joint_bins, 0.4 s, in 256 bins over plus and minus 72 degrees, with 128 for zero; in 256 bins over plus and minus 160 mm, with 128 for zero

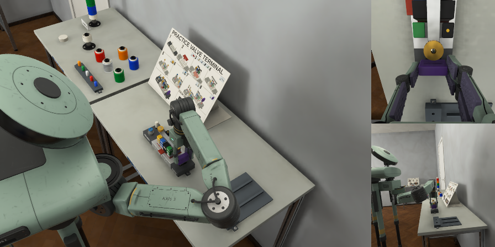R joints 49 101 -73 131 -71 95 -12, 549 108 76, 0 0 -100, 99 12 0, 47. Torso joints 584. Base. Camera 152 -645 1115, 33 62 -71, 88 -47 1

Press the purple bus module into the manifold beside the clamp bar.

128 127 127 129 127 127 128 76 128 128 128 128
